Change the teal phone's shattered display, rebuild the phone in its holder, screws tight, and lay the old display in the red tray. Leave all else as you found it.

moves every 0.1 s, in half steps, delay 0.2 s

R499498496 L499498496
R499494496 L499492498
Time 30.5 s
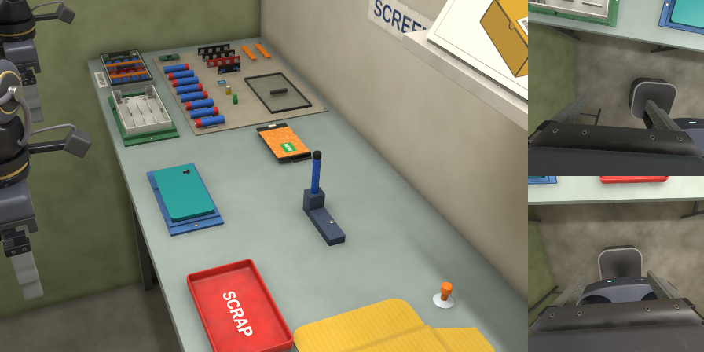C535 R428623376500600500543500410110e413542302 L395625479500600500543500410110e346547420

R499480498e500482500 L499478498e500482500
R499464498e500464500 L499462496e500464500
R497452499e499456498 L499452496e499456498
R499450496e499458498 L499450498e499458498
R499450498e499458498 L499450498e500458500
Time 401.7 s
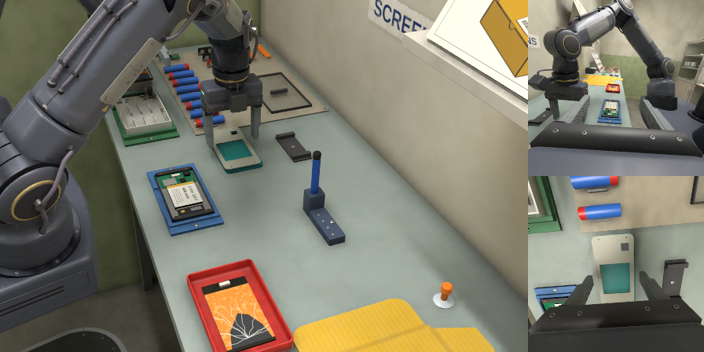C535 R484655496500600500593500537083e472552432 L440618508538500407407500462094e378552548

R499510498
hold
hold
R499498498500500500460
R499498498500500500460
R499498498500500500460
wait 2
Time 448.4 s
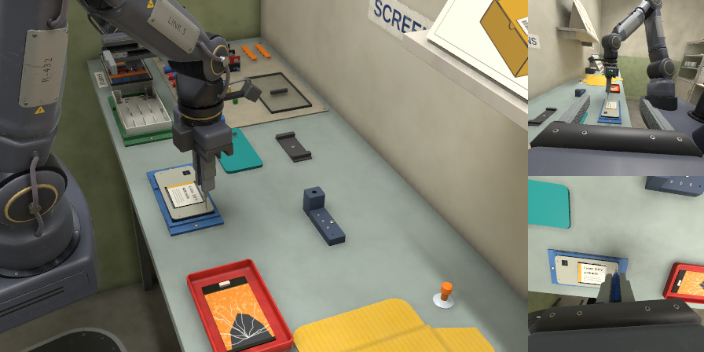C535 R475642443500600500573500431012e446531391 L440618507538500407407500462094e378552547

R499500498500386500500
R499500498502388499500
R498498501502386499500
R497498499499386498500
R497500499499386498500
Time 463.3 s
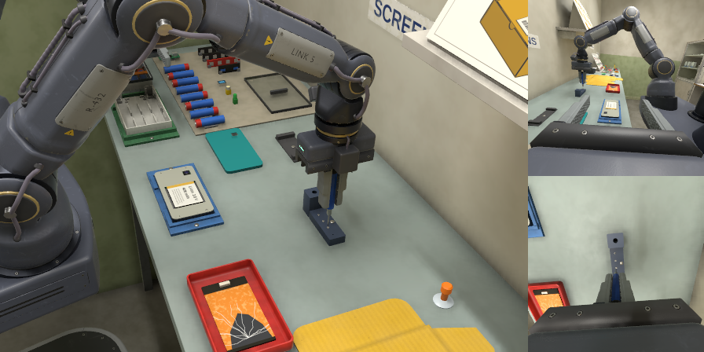C535 R527643433500600500593500537012e470545394 L440618507538500407407500462094e378552548

R500502500
R497504499
R497504499
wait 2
R499498498
R497494499
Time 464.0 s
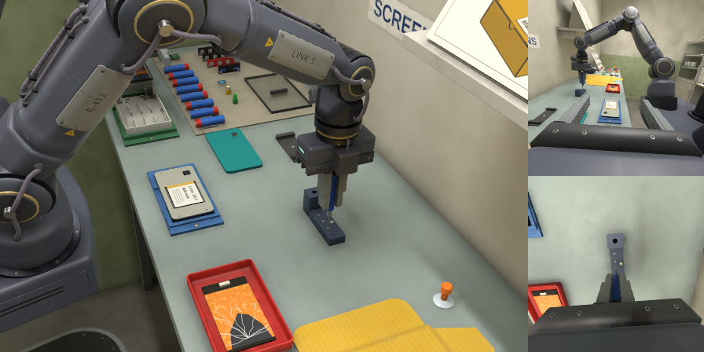C535 R527644433500600500593500537012e471545394 L440618507538500407407500462094e378552548

R497490499
R498486501
R500484500
R497484499
R497490499
hold
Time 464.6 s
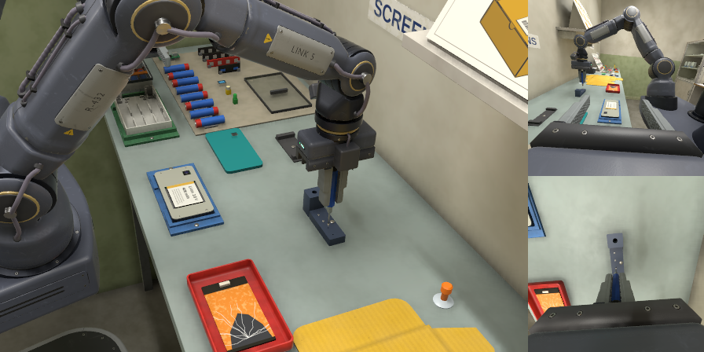C535 R527641433500600500593500537012e470544393 L440618507538500407407500462094e378552548

hold
hold
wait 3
R475488501500484500500
R448480505500466500500
R417484506500446500500
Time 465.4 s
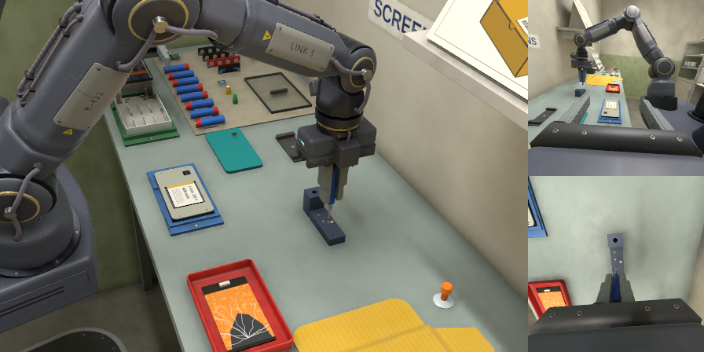C535 R526640433500600500592500538012e468543393 L440618507538500407407500462094e378552548

R394494508500430500500
R382498510500420500500
R378498510501418502500
R375498509501416502500
R378500510500418500500
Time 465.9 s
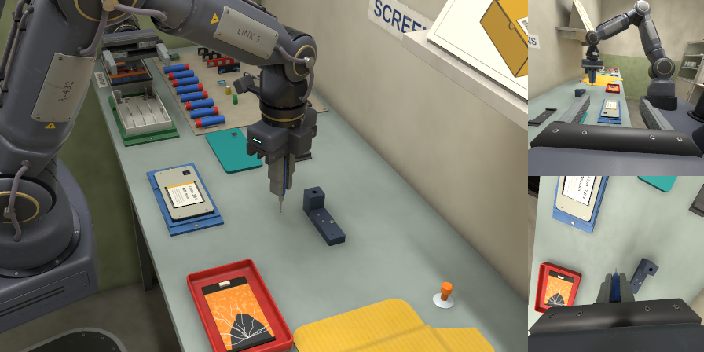C535 R500637435501600500553500585012e453535386 L440618507538500407407500462094e378552548

R382504510500426500500
R392506509501438502500
R419508507501456502500
R446510503501474502500
R473506502
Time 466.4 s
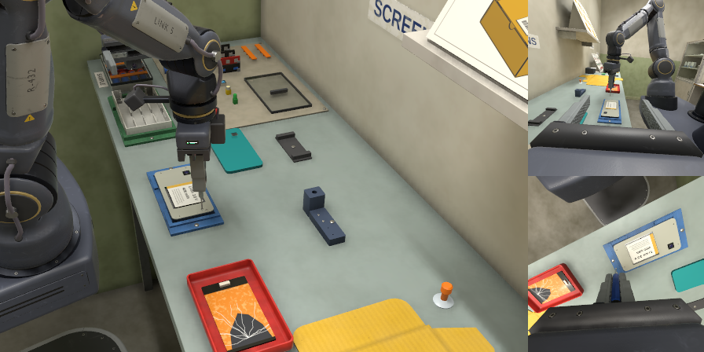C535 R469639437501600500487500599012e440531383 L440618507538500407407500462094e378552548

R492500501
R498500501500500500500
hold
R499498498
hold
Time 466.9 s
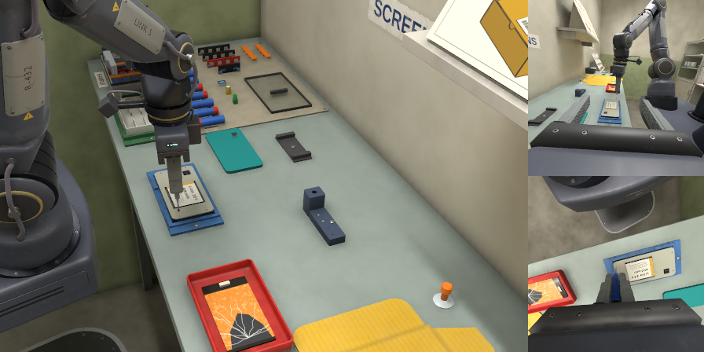C535 R464640438500600500479500598012e440531383 L440618507538500407407500462094e378552548

hold
hold
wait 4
R499502498
R499506498
R499508498
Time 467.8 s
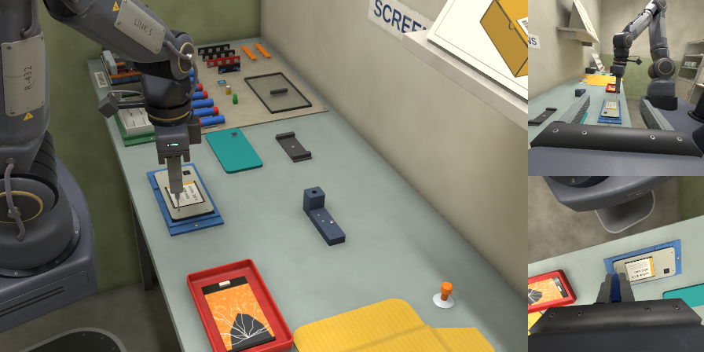C535 R464640438500600500480500598012e440531383 L440618507538500407407500462094e378552548

R500506500
hold
R497500499
hold
hold
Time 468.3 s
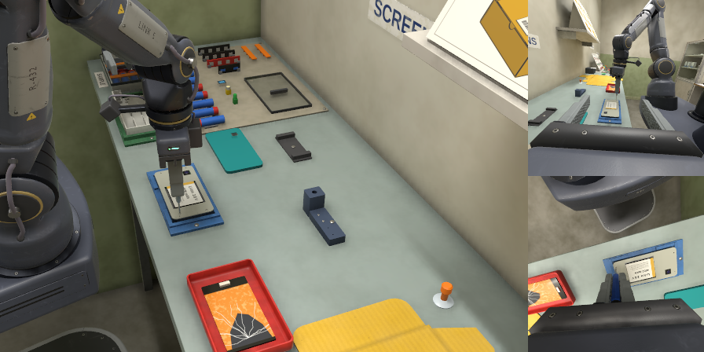C535 R464642438500600500480500598012e441531383 L440618507538500407407500462094e378552548

hold
R499502498
hold
R499502498500508500500
R497502499500550500500
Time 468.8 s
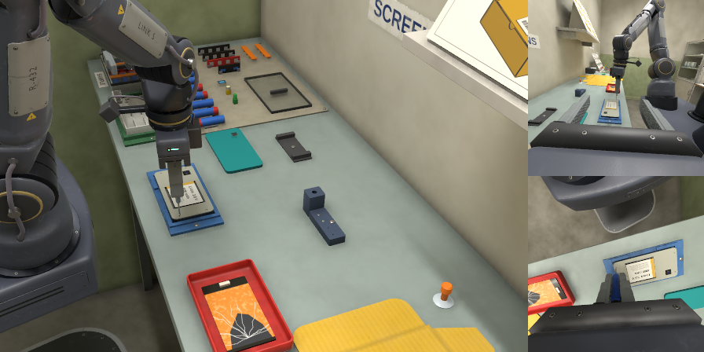C535 R464642438500600500480500598012e442531384 L440618507538500407407500462094e378552548

R497502499500594500500
R499500498500612500500
R499500498500606500500
R500500500500568500500
R499500498500526500500
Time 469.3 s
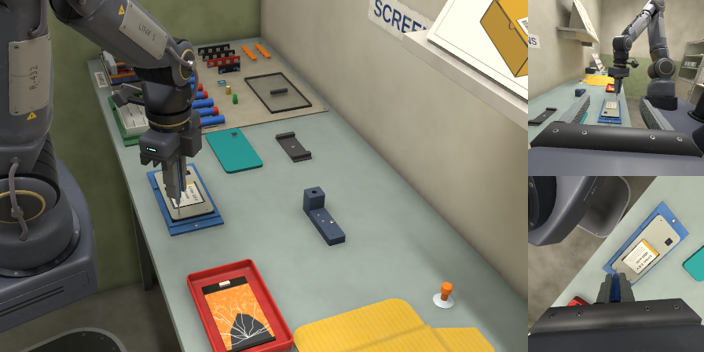C535 R464642438500600500554500584012e442531384 L440618507538500407407500462094e378552548

hold
hold
R497500499500546500500
R498500501498594501500
R500500500498610501500
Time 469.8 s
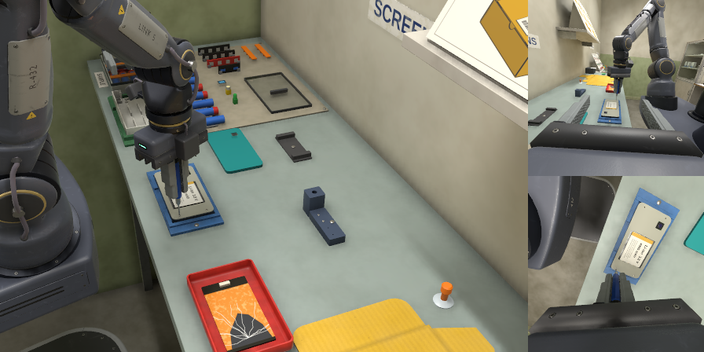C535 R464642438500600500573500568012e441531384 L440618508538500407407500462094e378552548

R499500498500608500500
R499500498502614499500
R499500498500614500500
R499500498500612500500
R497502499500612500500
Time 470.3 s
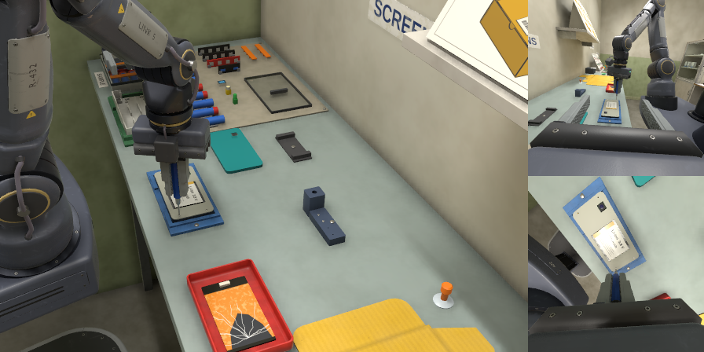C535 R464643438500600500595500470012e441531385 L440618507538500407407500462094e378552548

R497502499500610500500
R497502499500612500500
R497502499500610500500
R497502499500610500500
R499502498503612501500
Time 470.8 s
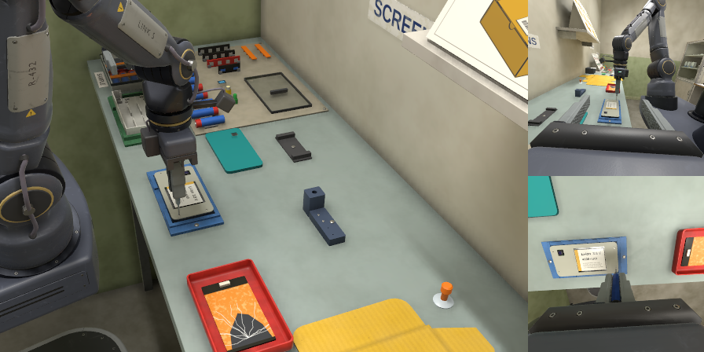C535 R464643438500600499520499402012e441530386 L440618507538500407407500462094e378552548

R499502498503610501500
R497502499500610500500
R497502499500612500500
R497502499500612500500
R497502499500604500500
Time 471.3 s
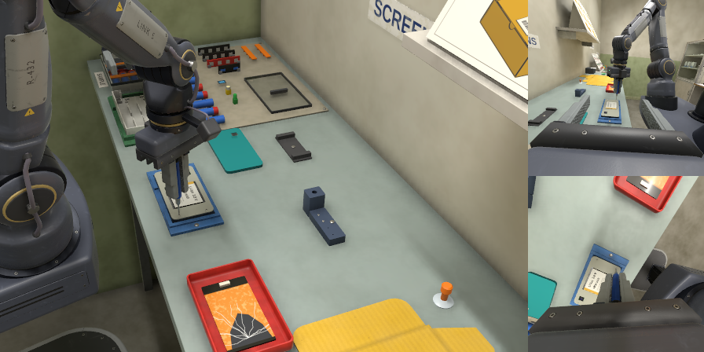C535 R464643438500600500424500435012e440530386 L440618508538500407407500462094e378552548

R497502499500564500500
R497502499502520499500
hold
R498502501500500500500
hold
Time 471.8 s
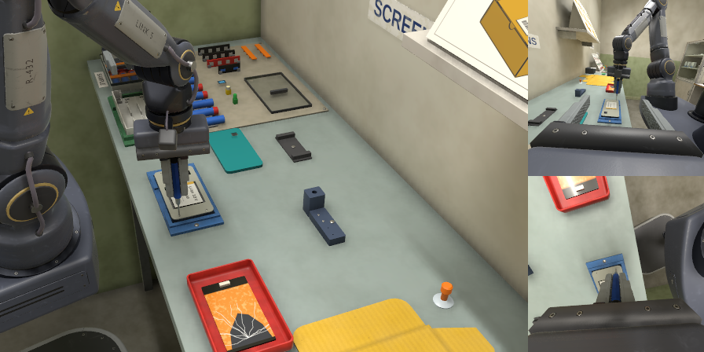C535 R464643438500600500402500480012e440530387 L440618507538500407407500462094e378552548

hold
R499498498
R499494498503490501500
R497494499500452500500
R497498499500410500500
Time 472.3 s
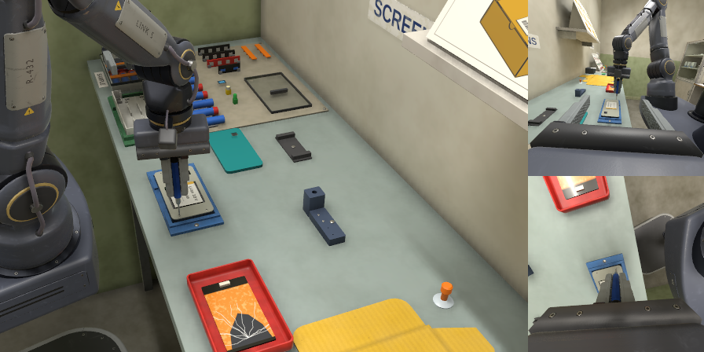C535 R464642438500600500403500477012e439530386 L440618508538500407407500462094e378552548

R499500498500390500500
R500498500500388500500
R500498500500388500500
R499500498500390500500
R497500499500388500500
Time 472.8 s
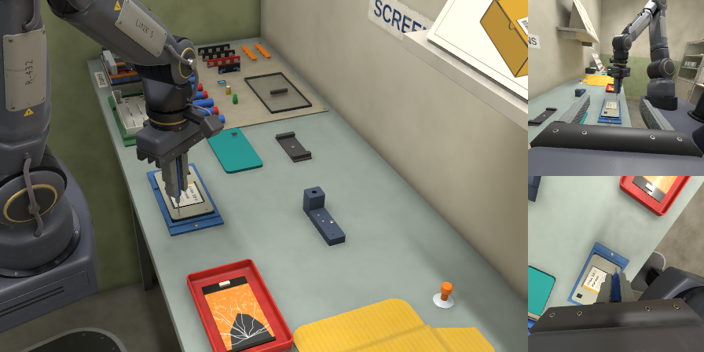C535 R464642438500600500464500407012e440530386 L440618507538500407407500462094e378552548

R497498499500386500500
R497498499500390500500
R499500498500386500500
R499500498500386500500
R497498499500390500500
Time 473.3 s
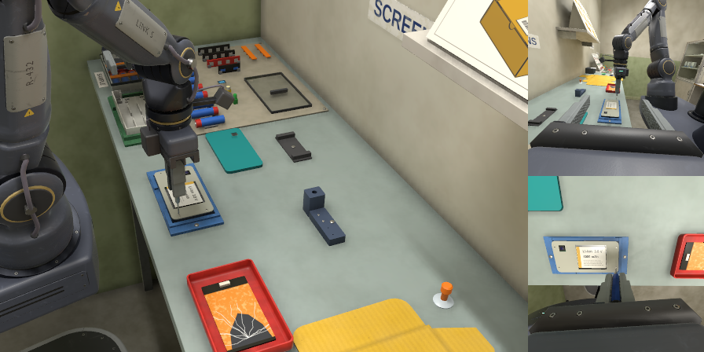C535 R464642438500600500565500424012e440530386 L440618507538500407407500462094e378552548

R497498499500388500500e508504493
R499500498500388500500
R499500498500386500500
R498498501502386499500
R499498498500390500500
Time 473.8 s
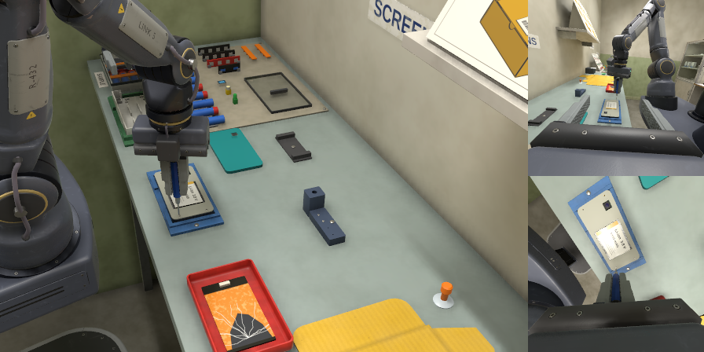C535 R464642438500600500598500520012e441531384 L440618507538500407407500462094e378552548

R499498498500388500500
R499500498500388500500
R497500499502388499500
R497498499502388499500
R499498498499396498500
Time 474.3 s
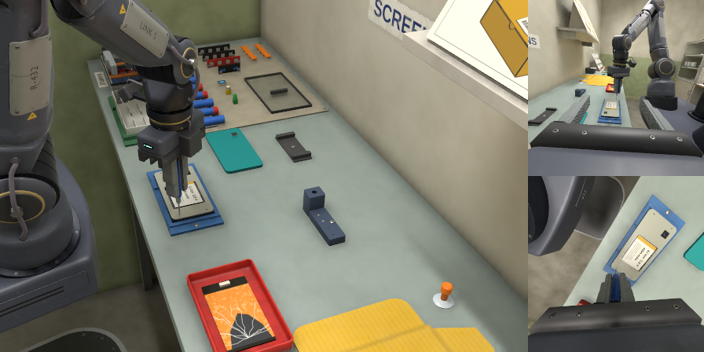C535 R464642438500600500529500596012e442531384 L440618507538500407407500462094e378552548

R499504498499436498500
R499508498500486500500
R499504498500544500500
R499502498500590500500
R499502498500612500500
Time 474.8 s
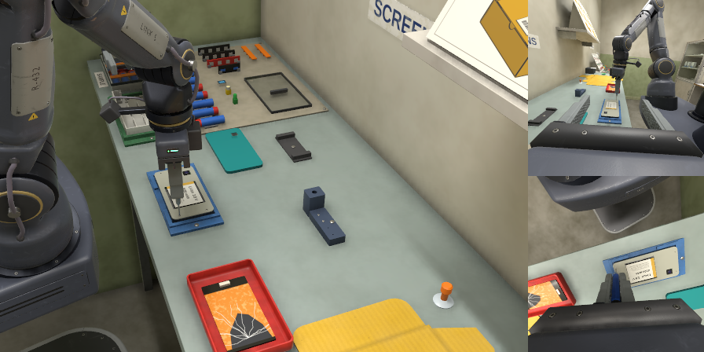C535 R464643438500600500494500600012e443531384 L440618507538500407407500462094e378552548

R499502498500616500500
R499502498500614500500
R499502498500614500500
R499502498500616500500
R499502498500616500500
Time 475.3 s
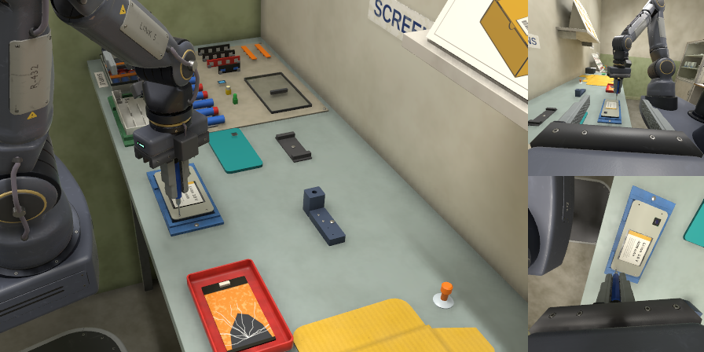C535 R464643438500600500584500555012e442531385 L440618508538500407407500462094e378552548

R497502499500616500500
R497502499500612500500
R499502498500618500500
R499502498501618502500
R499502498501614502500
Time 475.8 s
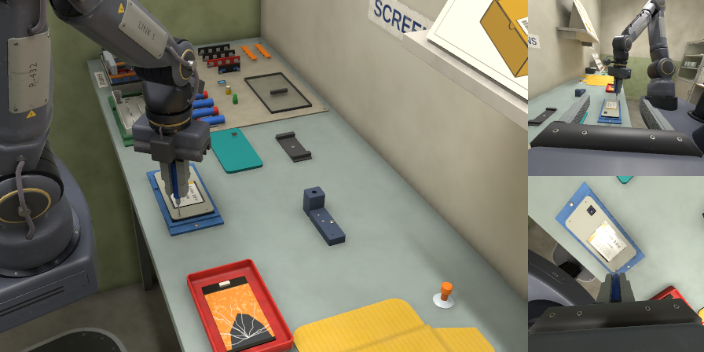C535 R464643438500600500588500452012e441531385 L440618507538500407407500462094e378552548

R497502499500616500500
R497502499500616500500
R497502499500616500500
R497502499500616500500
R497502499500614500500
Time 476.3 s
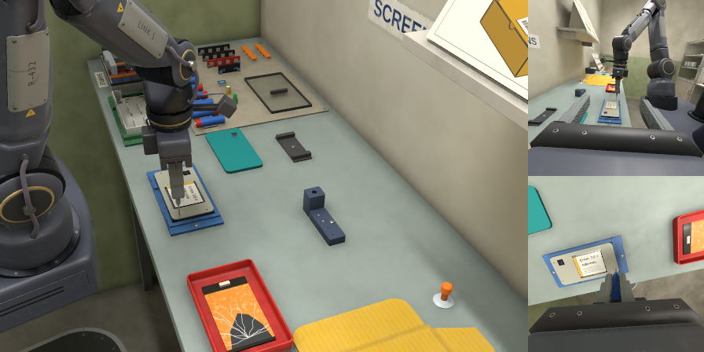C535 R464643438500600500500500400012e441530386 L440618507538500407407500462094e378552548

R497502499503614501500
R497502499503616501500
R497502499500614500500
R497502499500608500500
R497502499500568500500
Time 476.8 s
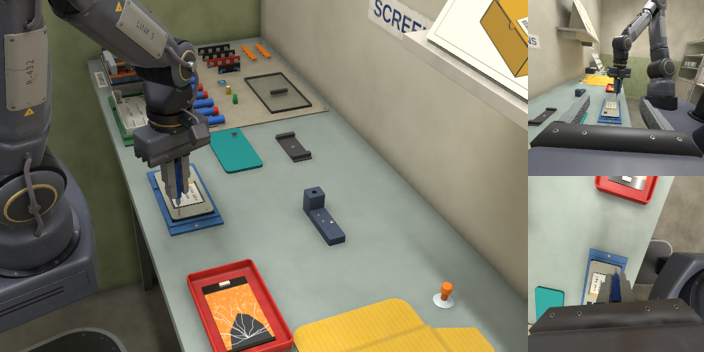C535 R464643438500600500413500451012e440530387 L440618507538500407407500462094e378552548

hold
hold
hold
R497498499
R497494499502494499500
R499494498502454499500
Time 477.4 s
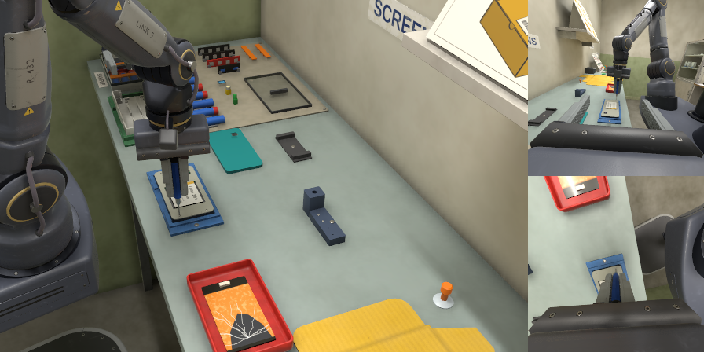C535 R464643438500600500402500479012e440530387 L440618508538500407407500462094e378552548

R499498498500412500500
R499498498500392500500
R499498498500390500500
R497500499500386500500
R498500501500388500500
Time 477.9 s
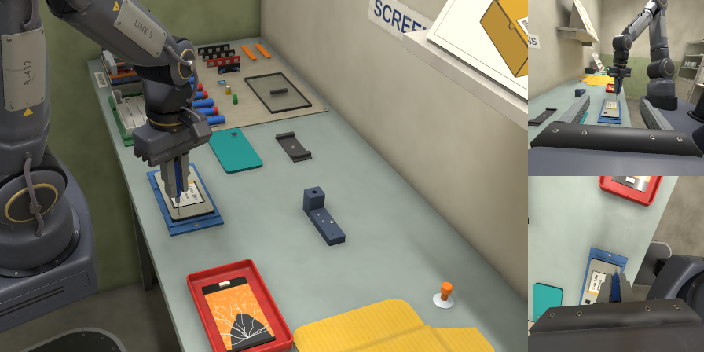C535 R464642438500600500445500417012e439530386 L440618507538500407407500462094e378552548

R500498500500388500500
R499498498500386500500
R499500498500388500500
R497500499499386498500
R497498499499388498500
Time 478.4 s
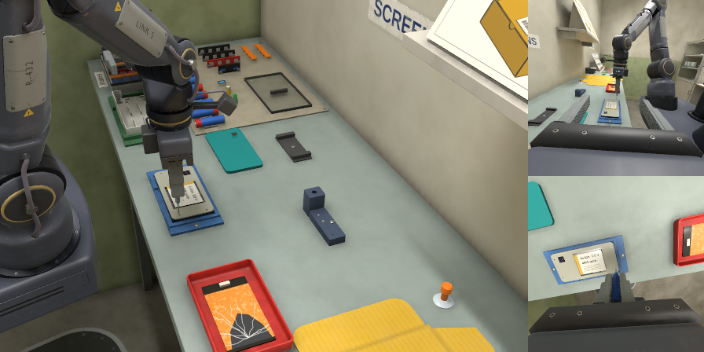C535 R464642438500600500547500411012e440530386 L440618507538500407407500462094e378552548

R497498499500386500500
R499500498500386500500
R499500498500390500500
R497500499500386500500
R497498499500388500500
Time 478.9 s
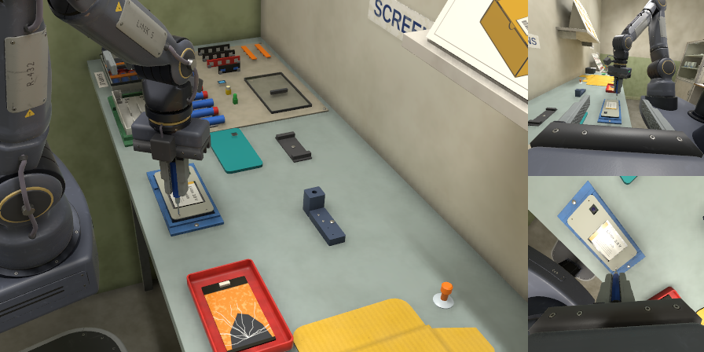C535 R464642438500600500600500498012e440530385 L440618507538500407407500462094e378552548

R499498498500386500500
R499498498502388499500
R499500498502388499500
R499500498500386500500
R499498498500386500500
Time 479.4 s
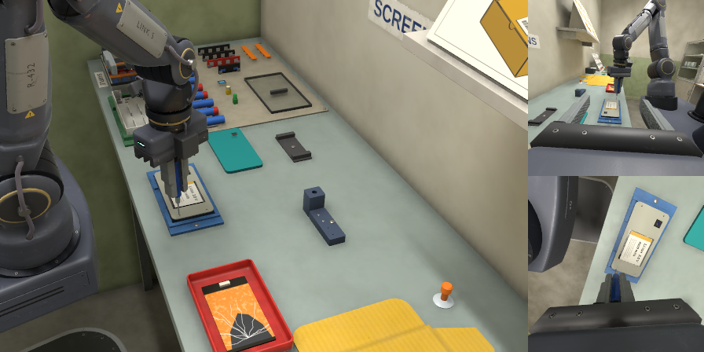C535 R464642438500600500550500587012e441531385 L440618507538500407407500462094e378552548

R499498498500396500500
R497502499499436498500e511504496
R497508499500486500500
R499506498502544499500
R499502498502590499500
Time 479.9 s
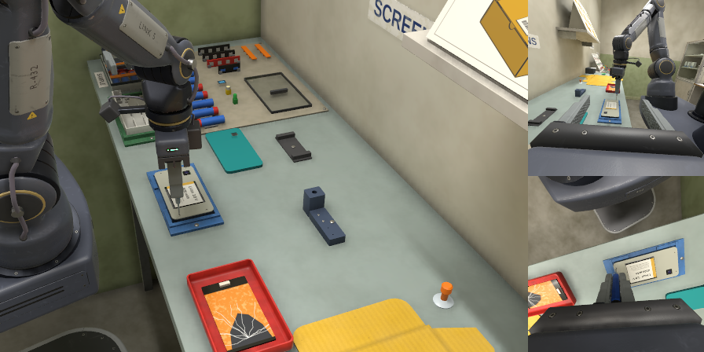C535 R464643438500600500482500598012e443531384 L440618507538500407407500462094e378552548

R499502498500610500500
R500502500500612500500
R499502498500616500500
R499502498500616500500
R499502498500614500500
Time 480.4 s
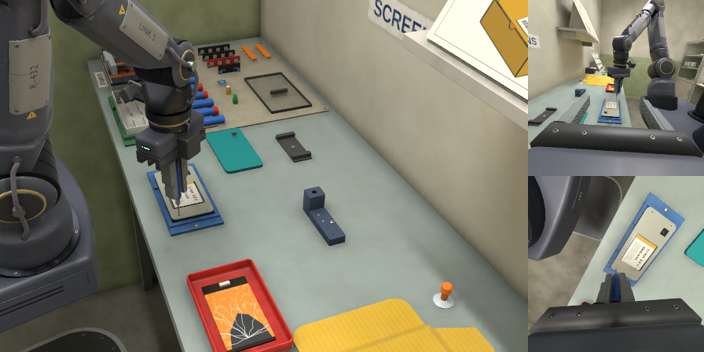C535 R464643438500600500571500571012e442531385 L440618508538500407407500462094e378552548

R499502498500614500500
R499502498500614500500
R499502498500614500500
R499502498500616500500
R499502498501616502500
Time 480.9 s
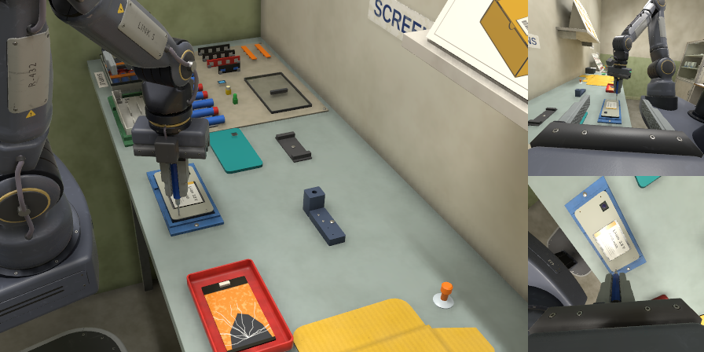C535 R464643438500600500596500473012e441531385 L440618508538500407407500462094e378552548

R499502498501616502500
R497502499500614500500
R497502499500614500500
R497502499500614500500
R497502499501618502500
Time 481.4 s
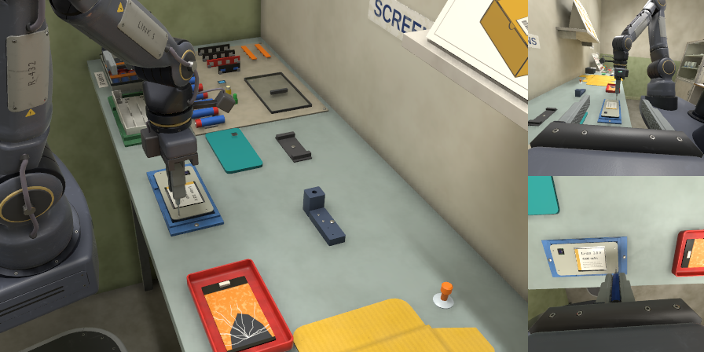C535 R464643438500600500523500403012e441530386 L440618507538500407407500462094e378552548

R497502499503614501500
R497502499502614499500
R497502499500614500500
R497502499501614502500
R497502499501608502500
